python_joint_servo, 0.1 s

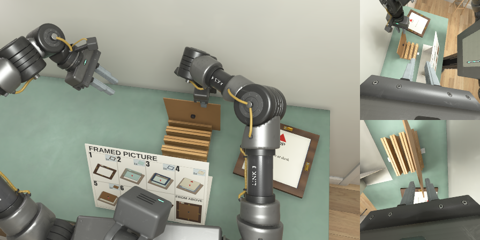R joints 121 4 -122 74 -70 37 74, 599 -100 239, 1 0 -100, 99 -11 1, 27. L joints 154 30 -131 92 -26 69 -86, 480 142 505, -6 -57 -82, -99 10 0, 26. Torso joints 748. Camera -20 -178 1295, 45 13 -88, 9 -99 -10
right.servo_j([2.104, 0.064, -2.124, 1.285, -1.230, 0.644, 1.290])
right.gripper.move(0.027)
left.servo_j([2.685, 0.525, -2.291, 1.614, -0.452, 1.198, -1.499])
left.gripper.move(0.026)
torso.move(0.748)

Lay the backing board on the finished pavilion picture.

right.servo_j([2.065, 0.073, -2.116, 1.305, -1.211, 0.596, 1.311])
left.servo_j([2.685, 0.526, -2.291, 1.615, -0.452, 1.198, -1.499])
